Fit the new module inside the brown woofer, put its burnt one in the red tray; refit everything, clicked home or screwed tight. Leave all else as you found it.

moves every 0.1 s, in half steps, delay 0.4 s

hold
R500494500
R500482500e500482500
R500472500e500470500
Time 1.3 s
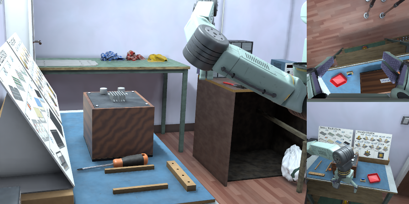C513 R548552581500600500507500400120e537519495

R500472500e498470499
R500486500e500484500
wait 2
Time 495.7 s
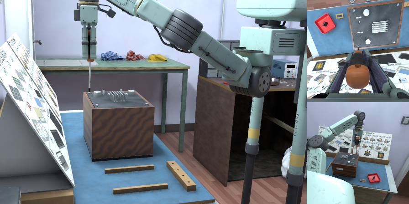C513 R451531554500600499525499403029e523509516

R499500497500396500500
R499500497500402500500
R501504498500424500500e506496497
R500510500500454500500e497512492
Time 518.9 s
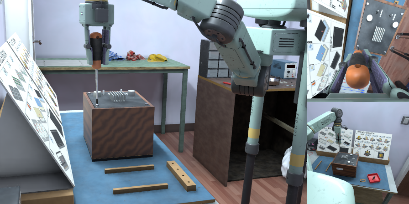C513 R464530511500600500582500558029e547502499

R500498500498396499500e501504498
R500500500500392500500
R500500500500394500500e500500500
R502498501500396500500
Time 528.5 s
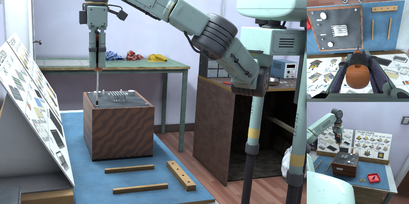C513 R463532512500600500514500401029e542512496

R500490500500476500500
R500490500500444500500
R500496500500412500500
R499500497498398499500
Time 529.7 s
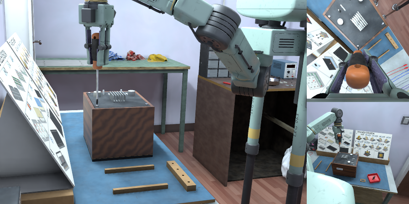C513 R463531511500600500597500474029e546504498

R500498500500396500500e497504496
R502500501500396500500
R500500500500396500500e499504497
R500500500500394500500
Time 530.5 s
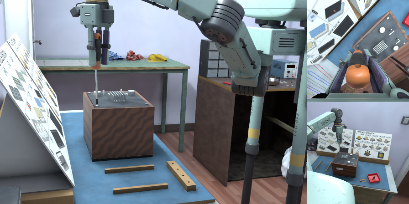C513 R464530511500600500528500596029e547502499

R499498502500396500500
R499500502500396500500e498502499
R500498500500394500500
R500500500500394500500e498504499
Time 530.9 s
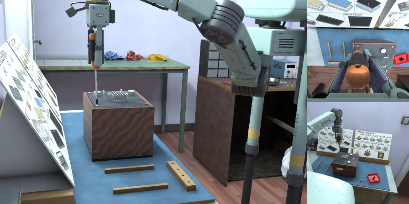C513 R464531512500600500460500592029e547502499

R500500500500400500500e496506498
R500506500500422500500
R500510500500458500500
R502506501500520500500
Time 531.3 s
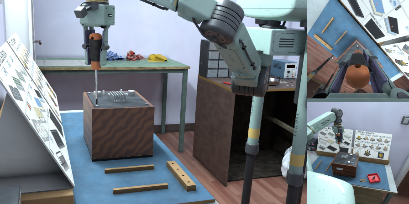C513 R464530512500600500404500528029e547502499

R500504500500578500500
R500502500500606500500
R500502500500612500500
R500502500500612500500
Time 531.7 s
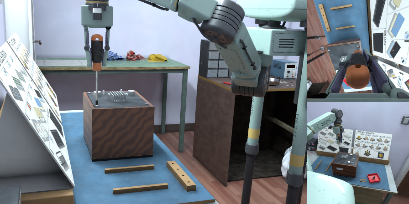C513 R464531512500600500401500483029e547502499

R498502499500612500500
R499502497500612500500
R499502497502610501500
R498502499500610500500
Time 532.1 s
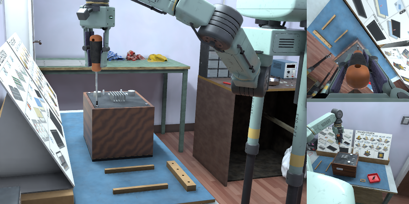C513 R464532512500600500417500556029e545507497

R498502499500610500500e494508499
R500502500500610500500
R500502500500610500500e501502498
R498502499500610500500e500496500
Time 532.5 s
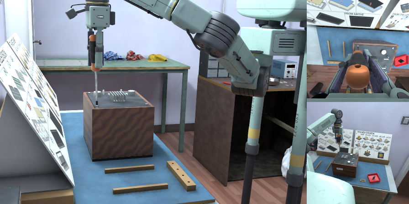C513 R464532511500600500476500597029e544510496

R498502499501612498500e499498502
R498502499500610500500e500500500
R500502500500610500500e500500500
R500502500500610500500e500500500
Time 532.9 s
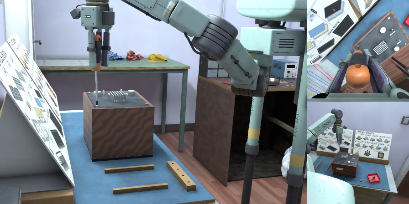C513 R464532511500600500554500584029e543512495

R500502500500610500500e497498501
R499502502500608500500
R499502502500610500500e497500501
R499502502500612500500e499496502
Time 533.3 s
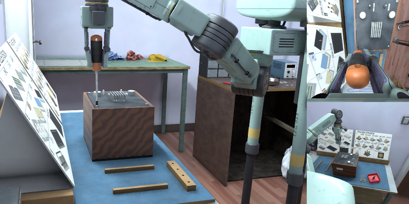C513 R463532511500600500600500508029e543511496

R500502500500614500500e500498500
R500502500500610500500e500500500
R500502500500604500500
R500502500500564500500e500500500
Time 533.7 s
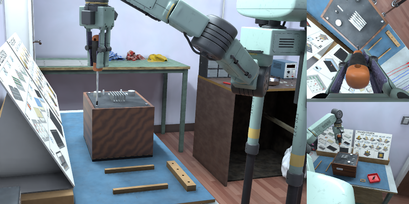C513 R463532512500600500581500442029e542512496

R500502500500524500500
hold
hold
R498496499500490500500
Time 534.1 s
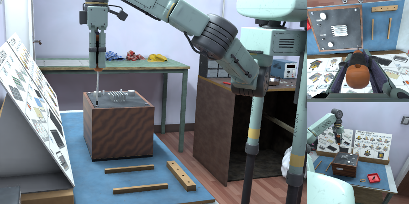C513 R463532512500600500514500401029e542512496

R498490499500474500500
R500490500500442500500
R500496500497412501500
R500500500498396499500
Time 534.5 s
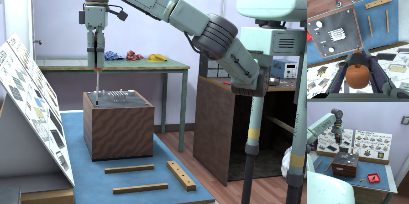C513 R463532512500600500504500400029e542511496

R500498500500394500500
R501498498500396500500
R501500498500394500500
R500500500499396502500e514474507
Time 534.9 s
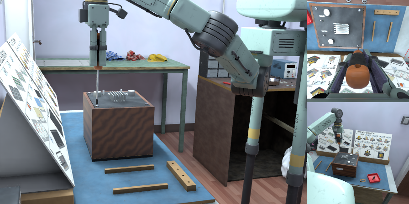C513 R463531512500600499551499414029e543508497

R500500500500396500500
R502498501502396501500e507488504
R501498498500394500500e504498500
R501500498500396500500e503498499
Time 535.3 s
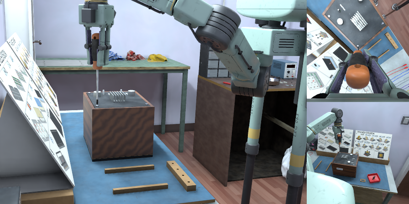C513 R463531511500600500597500474029e546504499

R502500501500392500500e501502498
R502500501500394500500
R500498500500394500500e498504499
R500498500500396500500
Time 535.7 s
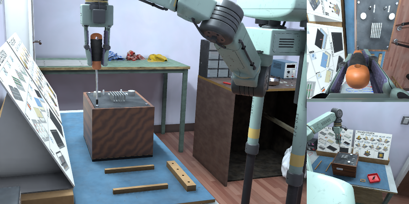C513 R463531511500600500592500540029e547502499

R500502500500396500500e499502497
R502498501498394499500e499502497
R502500501500394500500
R499500502500392500500e500502500
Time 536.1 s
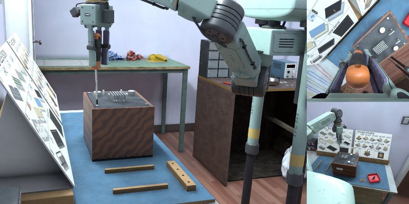C513 R464530511500600500536500593029e547502499

R500498500500392500500
R499500502500394500500e497502501
R499498502500394500500e500500500
R500500500500394500500e499498502
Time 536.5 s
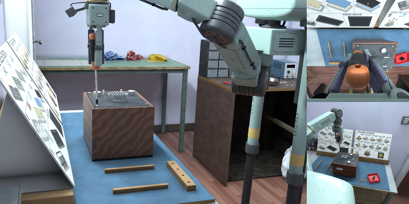C513 R464531512500600500461500592029e547502499

R500500500500396500500e498502499
R500506500500422500500
R500510500500458500500
R500506500500520500500
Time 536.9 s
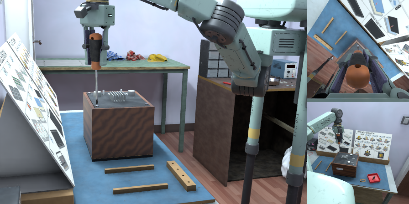C513 R464531512500600500404500529029e547502499

R500504500500576500500
R500502500500604500500
R500502500500608500500
R500502500500608500500
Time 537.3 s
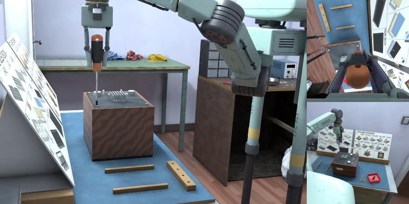C513 R464532512500600500401500483029e547502499

R501502498500608500500
R499502497502606501500
R499502497502608501500
R498502499500606500500
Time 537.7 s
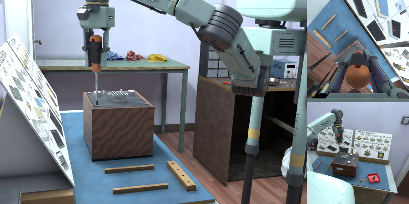C513 R464532512500600500411500546029e546506497

R499502502500606500500
R500502500500610500500e496504498
R498502499500610500500
R498502499500606500500e500500500
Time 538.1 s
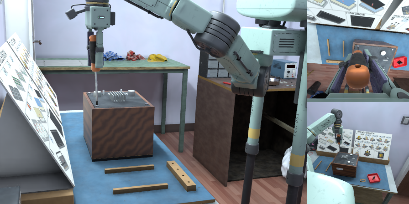C513 R464532511500600500481500598029e543511495

R498502499500608500500e501496503
R498502499500608500500
R500502500500608500500e500500500
R500502500500606500500e503496499
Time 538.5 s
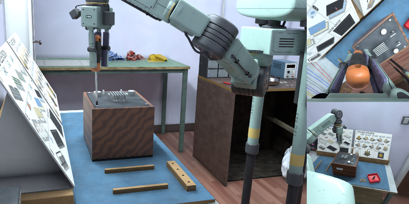C513 R464532511500600500548500587029e542512495

R500502500500600500500
R498502499500566500500e497500501
R498502499500528500500
hold
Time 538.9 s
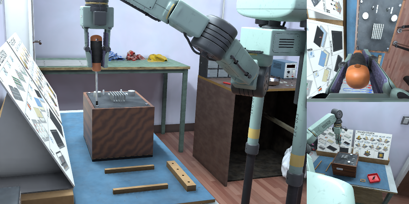C513 R464532511500600500598500518029e543512495

hold
R499502502498536499500
R499502502498566499500e500500500
R500502500500550500500
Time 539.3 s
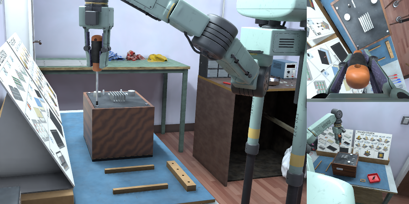C513 R463532511500600501598500480029e542512496

R500502500500522500500
hold
hold
R500500500500494500500
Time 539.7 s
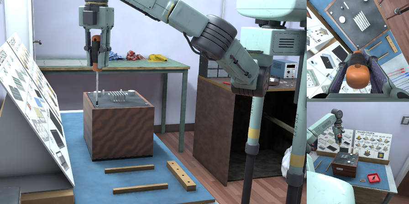C513 R463532512500600500591500458029e542512496

R500496500500486500500
R501480498500488500500e503480511
R504464493500498500500e507468517
R514470469500510500500e517474506
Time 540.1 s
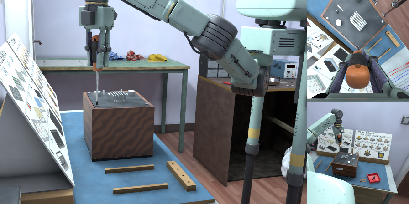C513 R463532512500600500587500451029e542512496

R524490440500520500500e531490489
R534510416500526500500
R540522406499530502500
R540536410493532505500
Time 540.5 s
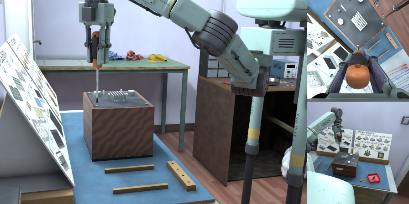C513 R464528511500600500590500456029e543508497

R532546420486530509500
R524554436481526515500
R520560447481524519500
R518566457480524521500
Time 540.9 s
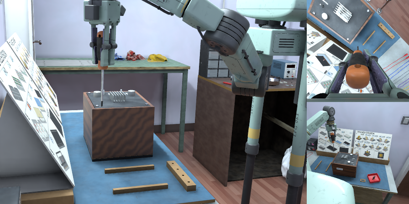C513 R470529495500600500580500440029e551509492

R512570463482526522500
R508574471484526523500
R507578479484524526500
R506580485484524526500
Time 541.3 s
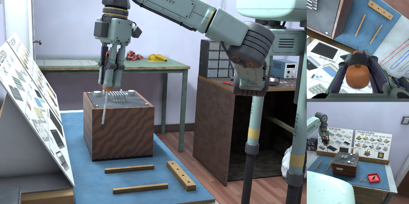C513 R476542479486598488565500424029e570519481

R503580490484524526500
R501574494487524525500
R499568497491520522500
R500552500495512513500
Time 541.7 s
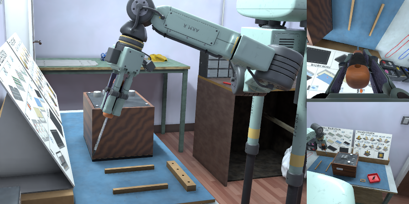C513 R478557473468593480551500414029e582530476

R500538500
R500520500500502500500
hold
hold
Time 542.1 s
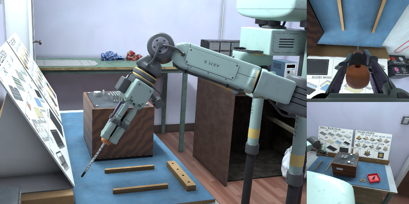C513 R478573472448583479536499407029e596546474

R508502502502500496500
R513508505505500491500
R519514507506500485500
R520520508507500481500
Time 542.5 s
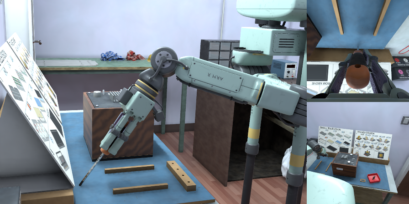C513 R478578472446582480534499406029e598550474

R522524509508500480500
R522524509508500480500
R522526509507500477500
R521530507507500477500
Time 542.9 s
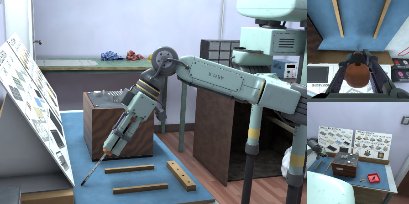C513 R480579473449584482534500406029e598549474

R521530507507498477500
R520532508510498476500
R519534507510500476500
R515534506507500477500
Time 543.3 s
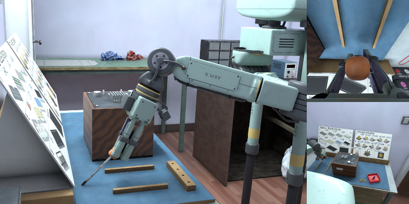C513 R485584475462591486534500406029e596547474

R513534505507500479500
R512532504508500480500
R510530503507500481500
R509526505506500483500
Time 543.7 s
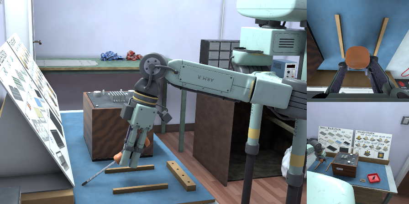C513 R490591476479597492534500406029e591546474

R507524504506500485500
R504520502506500485500
R502512501
hold
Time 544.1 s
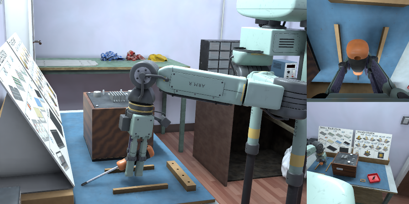C513 R492597477490599496534500406029e588546474

hold
hold
R500500500501500498519
hold
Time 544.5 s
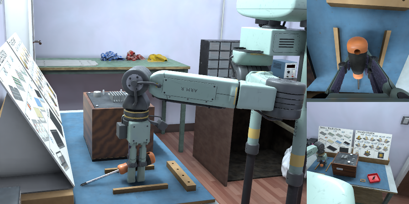C513 R493600478499600499534500406029e584546474

hold
hold
hold
hold
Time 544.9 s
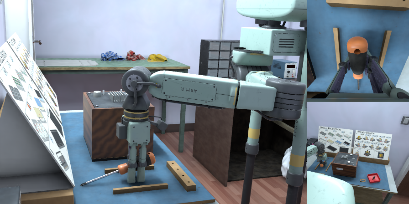C513 R493601478499600499534500406029e584546474

hold
hold
R515490501
R525480504
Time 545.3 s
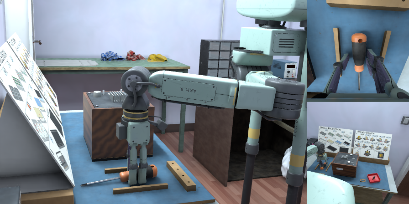C513 R493601478500600500534500406049e584546474

R519484503
hold
hold
R500500500
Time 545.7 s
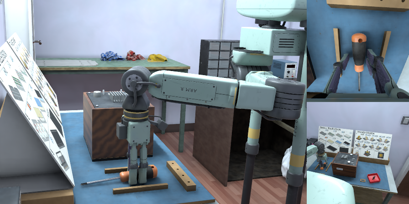C513 R495599478500600500534500406049e586545474

R502500501500500500460
R500500500500500500460
R500500500500500500460
R500500500500500500460
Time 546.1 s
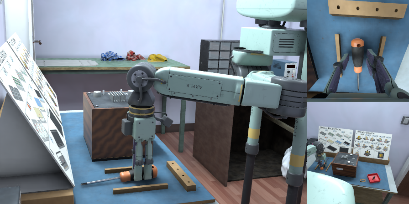C513 R497598478500600500534500406048e587545474

R500500500500500500464
hold
hold
hold
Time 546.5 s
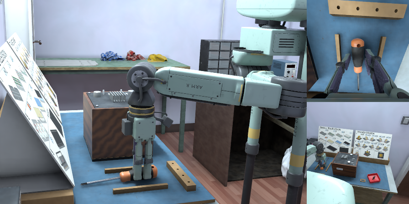C513 R497598478500600500534500406033e587545474

hold
hold
R499480502
R498464508
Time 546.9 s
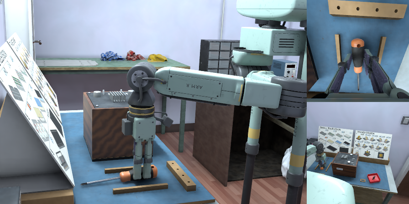C513 R497598478500600500534500406032e587545474

R491464531
R480478555e475494501
R475490570
R475500575
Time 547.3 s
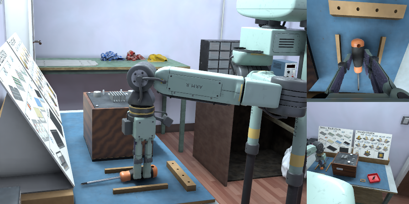C513 R497595478500600500534500406032e587543474

R478512565
R483526550
R491532527
R497528510
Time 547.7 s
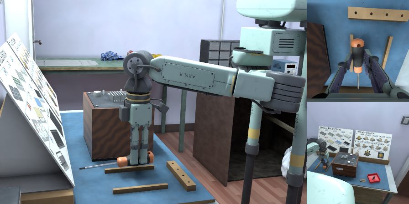C513 R493591490500600499534500406032e580541474

R500516500
hold
hold
R500500500
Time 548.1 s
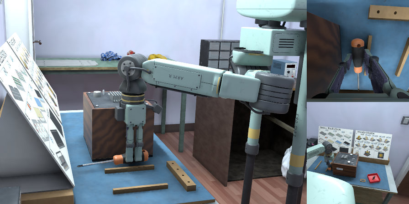C513 R490596499500600499534500406032e577543475

R500500500500500500510
hold
hold
hold
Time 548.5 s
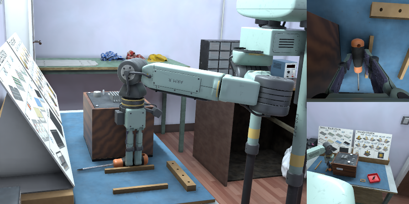C513 R490598499500600500534500406032e577544474

hold
hold
R500478500
R500452500
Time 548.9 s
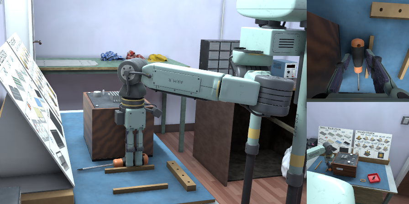C513 R490598499500600500534500406042e577544474

R500422500500500500497
R500400500500498500500
R500390500500488500500e498412517
R498386504500474500500e498404521
R493386510500454500500e489414526
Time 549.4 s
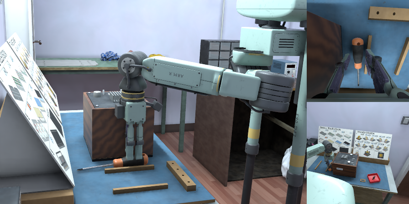C513 R490591499500600500534500406042e577542475

R485394521500438500500e475430527
R470416541500434500500e457446527
R455438560501434498500
R443470576501434498500
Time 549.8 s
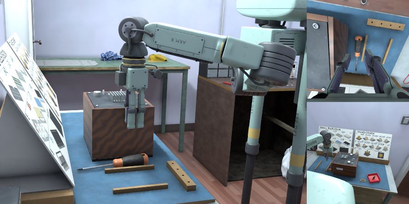C513 R490564500499600500551500414039e576522479

R435492586500430500500e425472536
R433502591499428502500e416496531
R432502593499428502500e410504535
R431504590500428500500e415498542
